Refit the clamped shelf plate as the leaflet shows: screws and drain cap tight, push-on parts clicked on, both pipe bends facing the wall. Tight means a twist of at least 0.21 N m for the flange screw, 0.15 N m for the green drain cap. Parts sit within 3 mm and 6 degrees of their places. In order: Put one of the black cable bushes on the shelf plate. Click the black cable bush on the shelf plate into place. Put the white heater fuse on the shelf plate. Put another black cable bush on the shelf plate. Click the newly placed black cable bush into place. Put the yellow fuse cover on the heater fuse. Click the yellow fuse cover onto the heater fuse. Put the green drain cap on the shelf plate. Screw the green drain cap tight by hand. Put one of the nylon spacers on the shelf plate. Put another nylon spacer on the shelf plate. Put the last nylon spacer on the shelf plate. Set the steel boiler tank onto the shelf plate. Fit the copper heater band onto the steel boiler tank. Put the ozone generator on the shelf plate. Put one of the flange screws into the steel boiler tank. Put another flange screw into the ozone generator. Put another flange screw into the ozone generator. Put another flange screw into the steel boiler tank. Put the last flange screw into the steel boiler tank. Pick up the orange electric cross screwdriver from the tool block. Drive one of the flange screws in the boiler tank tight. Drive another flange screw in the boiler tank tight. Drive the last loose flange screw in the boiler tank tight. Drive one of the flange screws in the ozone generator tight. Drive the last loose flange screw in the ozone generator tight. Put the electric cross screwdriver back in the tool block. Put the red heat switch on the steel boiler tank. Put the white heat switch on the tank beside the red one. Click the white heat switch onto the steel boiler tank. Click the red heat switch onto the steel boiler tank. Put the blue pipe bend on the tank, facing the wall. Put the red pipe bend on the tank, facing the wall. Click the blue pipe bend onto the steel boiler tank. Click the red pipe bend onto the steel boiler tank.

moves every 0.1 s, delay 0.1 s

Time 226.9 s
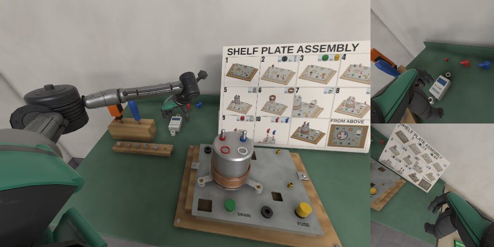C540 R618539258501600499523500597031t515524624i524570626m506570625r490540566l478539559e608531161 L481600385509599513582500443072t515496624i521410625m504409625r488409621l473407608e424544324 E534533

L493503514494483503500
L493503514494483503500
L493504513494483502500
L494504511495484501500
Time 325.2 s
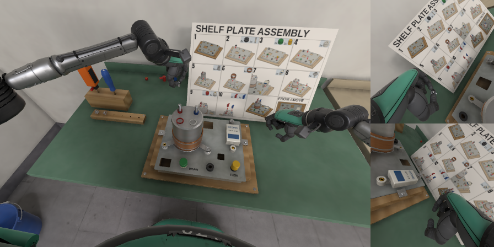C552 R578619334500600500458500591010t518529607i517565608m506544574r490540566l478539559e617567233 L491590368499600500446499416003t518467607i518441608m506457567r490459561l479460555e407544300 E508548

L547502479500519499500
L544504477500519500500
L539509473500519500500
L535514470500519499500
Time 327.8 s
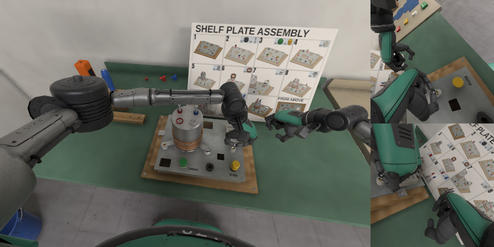C552 R578619334500600500458500591010t518529607i517565608m506544574r490540566l478539559e616567233 L538620322474597498404474495004t518468607i518442608m506456567r490458560l479460555e446555308 E508548

L499501500
L501501500
hold
L502501500
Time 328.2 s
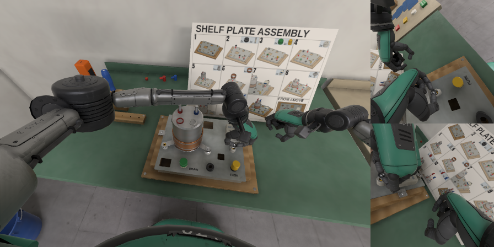C552 R578619334500600500458499591010t518529607i517565608m506544574r490540566l478539559e617567233 L539620322474597498404474495004t518468607i518442608m506456567r490458560l479460555e447555308 E508548

hold
L501500500
L501500500501500499500
L500500500501500494500
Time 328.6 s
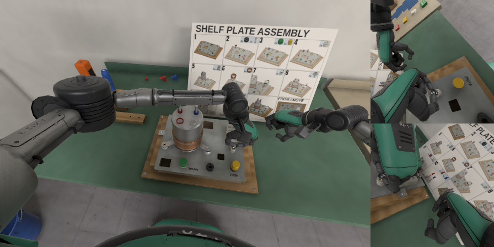C552 R578619334500600500458500591010t518529607i517565608m506544574r490540566l478539559e617567233 L539620322474596498404474495004t518468608i518442608m506456567r490458560l479460555e448555308 E508548

L499500500500500489500
L497500500500500486500
L497499500500500485500
L497500499500500488500
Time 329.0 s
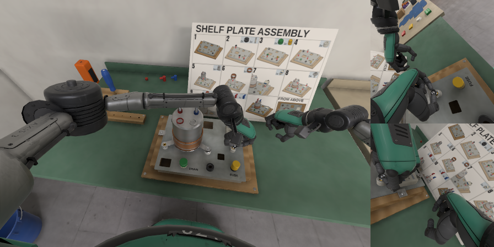C552 R578619334500600500458499591010t518529607i517565608m506544574r490540566l478539559e617567233 L539621323487599500401487495004t518468608i518442608m506456567r490458560l479460555e441558307 E508548

L497500500501500492500
L498500500501500496500t500496497i501504498
hold
hold
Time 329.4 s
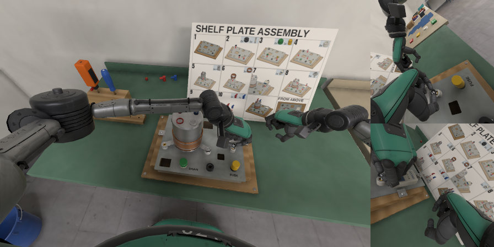C552 R578619334500600500458499591010t518529607i517565608m506544574r490540566l478539559e617567233 L538621323499600501400500495004t518468608i518442608m506456567r490458560l479460555e434561305 E508548

hold
L500502499499500500500
L500504499
L500505499499501500500
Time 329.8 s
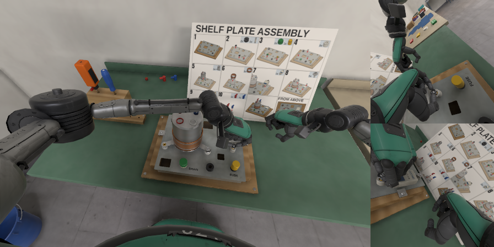C552 R578619334500600500458500591010t518529607i517565608m506544574r490540566l478539559e617567233 L538621323500600500400500495004t518468607i519441608m506456567r490458560l479460555e434561305 E508548

L500504500t499497498i500504498
Lt500499499i500502499
L499500499t500501500i500499500
Lt500502500
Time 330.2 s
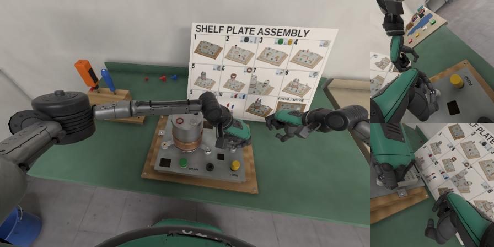C552 R578619334500600500458499591010t518529607i517565608m506544574r490540566l478539559e617567233 L538623322500600500400500496004t517467607i518441608m506456567r490458560l479460555e434562304 E508548

Lt500503500i500498500
Lt501503500i500497500
Lt501504500i500495500
Lt500502500m500500502r500500502l500500501
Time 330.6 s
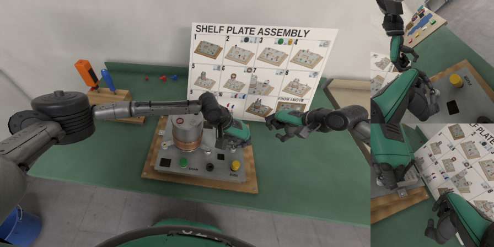C552 R578619334500600500458500591010t518529607i517565608m506544574r490540566l478539559e617567233 L538623322500600499400500496008t518471607i518438608m506456567r490458560l479460555e434562304 E508548

Lm500501504r500502503l500501502
Li499499500m500501505r500502503l500501504
L500497500t500499500m500500504r500501503l501501503
L500484501
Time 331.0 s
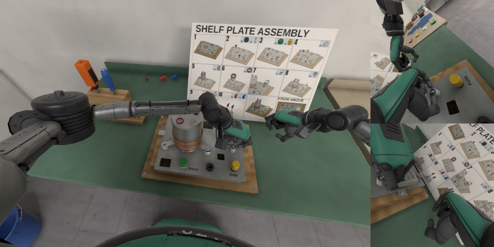C552 R578619334500600500458500591010t518529607i517565608m506544574r490540566l478539559e617567233 L538623322500600499400500496011t517472607i518435608m506457572r490460563l478461558e434562304 E508548

L499469502501498500500t500502500i500498499m500500502r500500502l501500501
L489461505501493500500t500503500i500497499m500500501l500500501e485481505
L478460508500488500500e475479503
L469460511500485500500
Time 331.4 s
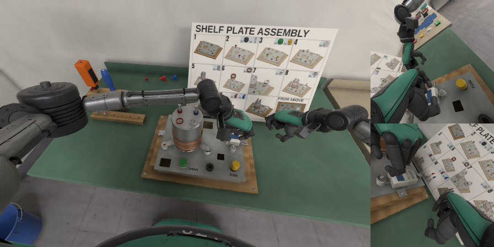C552 R578619334500600500458499591010t518529607i517565608m506544574r490540566l478539559e617567233 L535610324500600501401500489014t518474607i517432607m506457574r490460565l479461559e431557306 E508548

L464460513499482500500
L463460514499481500500
L463460514500481501500
L463461514500481501500
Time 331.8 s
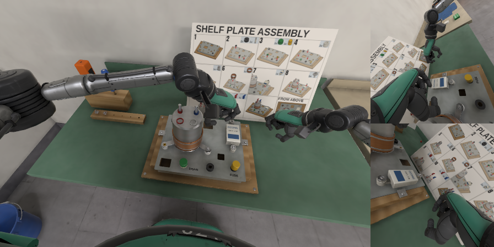C552 R578619334500600500458499591010t518529607i517565608m506544574r490540566l478539559e617567233 L520593329500600500407500464015t518474607i517432607m506456574r490460565l478461560e417550304 E508548

L462463514499481501500
L459470515499481501500e473481488
L456476516500481501500
L453484517500481500500
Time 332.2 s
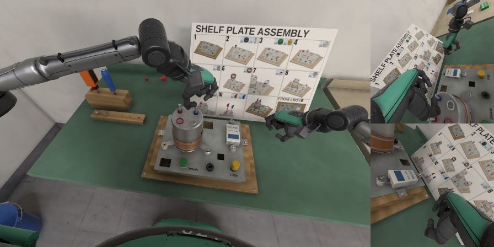C552 R578619334500600500458499591010t518529607i517565608m506544574r490540566l478539559e617567233 L503579335500600500421500439015t518474607i517432607m506456574r490460565l478461560e405542300 E508548

L451491518500481500500
L449497519499481501500
L448499519499481501500
L448501518500481500500
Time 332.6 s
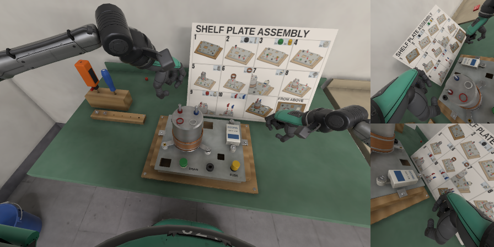C552 R578619334500600500458499591010t518529607i517565608m506544574r490540566l478539559e617567233 L482575342500600500441499419015t518474607i517432607m506456574r490460565l478461560e392539290 E508548

L448500519500482500500e479493475
L447500519500482501500e481492476
L447500519500481501500e484493478
L449501519500481501500
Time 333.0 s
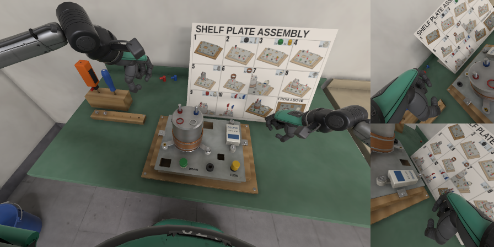C552 R578619334500600500458499591010t518529607i517565608m506544574r490540566l478539559e617567233 L460575349500600500465500406015t518474607i517432607m506456574r490460565l478461560e383536279 E508548

L450503519500481501500
L452510517500481500500
L455517516500481500500
L460526514500481500500
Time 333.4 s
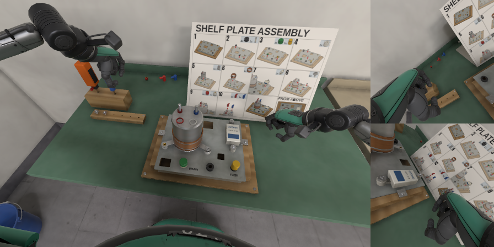C552 R578619334500600500458499591010t518529607i517565608m506544574r490540566l478539559e617567233 L439578356500600499492499400015t518474607i517432607m506456574r490460565l478461560e378535271 E508548

L464533513500481501500
L467539512500481501500
L468543512500481500500
L469545511500481500500
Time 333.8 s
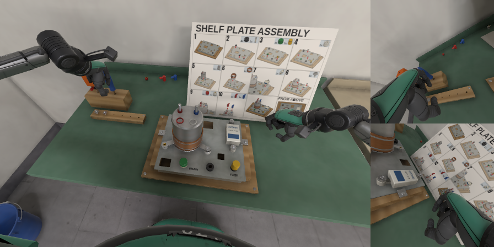C552 R578619334500600500458499591010t518529607i517565608m506544574r490540566l478539559e617567233 L423593362500600499520499402015t518474607i517432607m506456574r490460565l478461560e377537269 E508548

L469544511501481501500
L469544511501481501500e507509510
L470544511500481500500
L473539510500483500500
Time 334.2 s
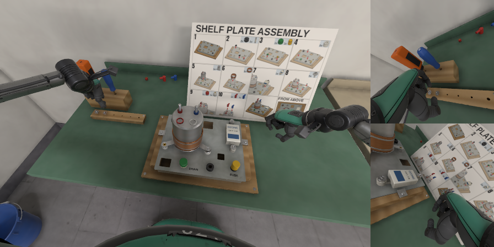C552 R578619334500600500458499591010t518529607i517565608m506544574r490540566l478539559e617567233 L410612366500600499547499412015t518474607i517432607m506456574r490460565l478461560e380542272 E508548

L478536507500486501500
L487527505501491501500
L495519502
L499509500
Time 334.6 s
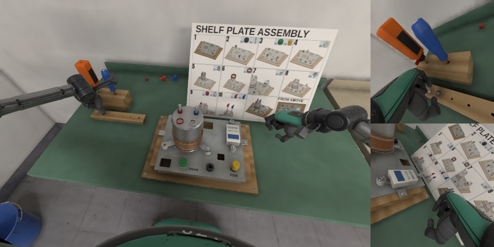C552 R578619334500600500458500591010t518529607i517565608m506544574r490540566l478539559e617567233 L402626369500600499561499421015t518474607i517432607m506456574r490460565l478461560e383547277 E508548

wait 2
L500500500
hold
L500503500
L501509500
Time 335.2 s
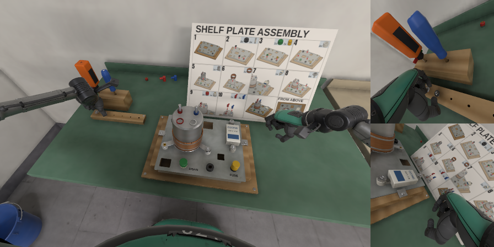C552 R578619334500600500458500591010t518529607i517565608m506544574r490540566l478539559e617567233 L401627369500600499561500421015t518474607i517432607m506456574r490460565l478461560e384548277 E508548

L501512501
L500512501
L499508500
hold
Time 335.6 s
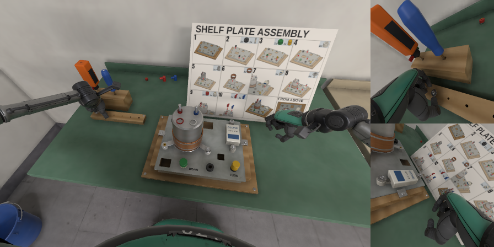C552 R578619334500600500458500591010t518529607i517565608m506544574r490540566l478539559e617567233 L401632370500600499561499421015t518474607i517432607m506456574r490460565l478461560e385550278 E508548

hold
Lt500497500i500502500
Lt500495500i500505501
hold
L500500500i501505500
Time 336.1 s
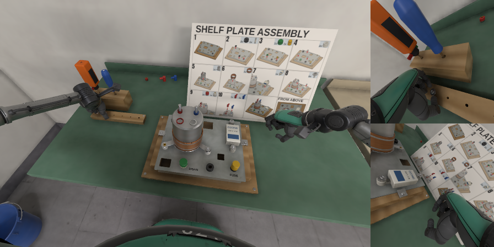C552 R578619334500600500458500591010t518529607i517565608m506544574r490540566l478539559e617567233 L401633369500600499561500421012t518472607i517434608m506456574r490460565l478461560e385550278 E508548

Li501506500
Lt500499500i501506500
Lt500498500i500505500
Lt500500499i500501499
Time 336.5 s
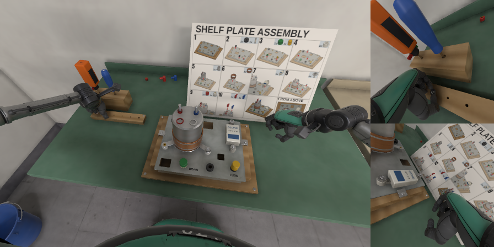C552 R578619334500600500458500591010t518529607i517565608m506544574r490540566l478539559e617567233 L401633369500600499561500421006t518469607i518440609m506457574r490460565l478461560e385550278 E508548

Lt500498498i500503498m500500499r500499499l501500499
Lm500500497r500499498l501500498
Lt501496498i501504498r500500497l501500497
Lm500500497r500500497
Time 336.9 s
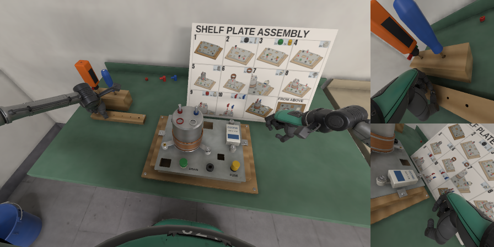C552 R578619334500600500458500591010t518529607i517565608m506544574r490540566l478539559e617567233 L401633369500600499561500421004t518468606i518441608m506456573r490460564l479461559e385550278 E508548

Lt500497499m500500497r500500497l500500498
Lm500500497r500499498l500499498
hold
R499500501 L500499500
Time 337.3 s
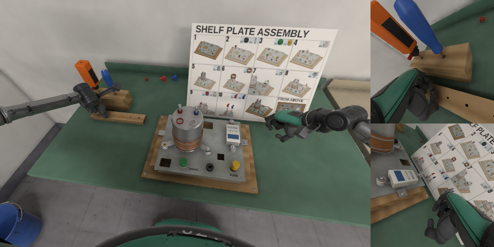C552 R578619334500600500458499591010t518529607i517565608m506544574r490540566l478539559e617567233 L401632370500600499561500421003t518467606i519441608m506456569r490460561l479461556e385550279 E508548

R492498508500499498500 L500494500
R482496516502497495500 L500488500
R473495524504495492500 L502485500500501500500
R467494529505494491500 L504487499500503500500
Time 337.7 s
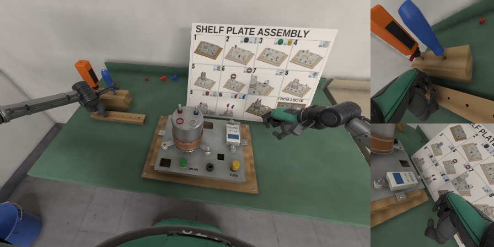C552 R574619337503600502456500590010t518529607i517565608m506544574r490540566l478539559e615569237 L401630369500600499561500421003t518467606i519441608m506456568r490459561l479460555e385550278 E508548

R462493533505494490500 L509490499500506500500
R461492534506493489500 L514492498500510500500
R464493531506494490500 L519493497500515500500
R470494527506495492500 L523493496500518500500
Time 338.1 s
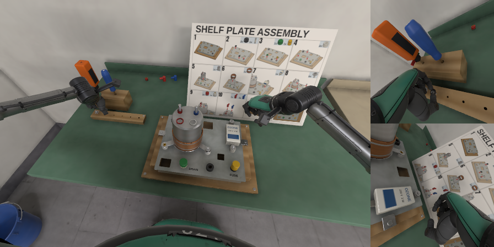C552 R560616351516598510448500586010t518529607i517565608m506544574r490540566l478539559e604576252 L405626369499600499554500416003t518467606i519441608m506456568r490459561l479460555e383548277 E508548

R478496519505496494500 L525493495500519500500
R486497512503497496500 L526493495500518500500
R493498506 L526493495500518500500
L526493496500519499500e499494501
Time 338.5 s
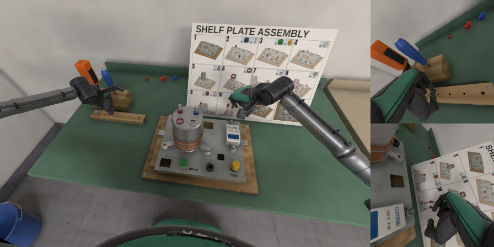C552 R550614360525595517443500582010t518529607i517565608m506544574r490540566l478539559e596578261 L415623367499600500530500405003t518467606i519441608m506456568r490459561l479460555e382547275 E508548

L526494496500519499500
L526495495500519500500
L526496495500519500500
L526496496500519500500
